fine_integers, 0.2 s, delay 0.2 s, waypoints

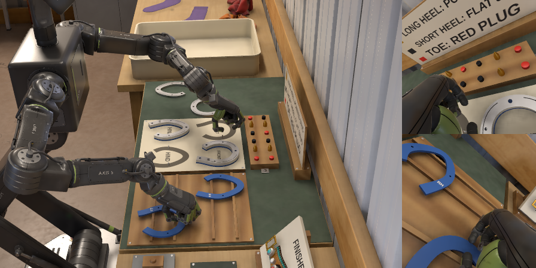R 417 -406 0, -1 -1 -100, 100 -1 -1, 7, tips 17 31 107, 18 62 108, 6 43 69, -10 40 62, -21 40 55. L 568 -18 50, -3 -7 -100, -94 -33 5, 17, tips 17 -25 107, 17 -69 108, 6 -44 74, -10 -41 65, -21 -39 59. Base. Camera 483 -1626 1076, 0 84 -54, 100 -2 -4
41690,-40587,-4,-22306,-22077,249,717,1748,3053,10655,1777,6196,10829,636,4343,6882,-994,4024,6155,-2087,4002,5520,56771,-1835,5026,25031,-17726,276,1671,1708,-2463,10668,1699,-6912,10779,627,-4356,7377,-987,-4122,6462,-2119,-3862,5911,0,0,0

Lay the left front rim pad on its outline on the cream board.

41634,-40613,-94,-22238,-22128,187,0,1763,3577,10401,1892,5491,10536,636,4343,6441,-993,4070,5827,-2112,4040,5295,55704,1113,5028,21955,-21358,119,1640,1692,-2389,10645,1701,-6944,10779,628,-4344,7380,-991,-4108,6516,-2081,-3872,5873,-5,-5,-3
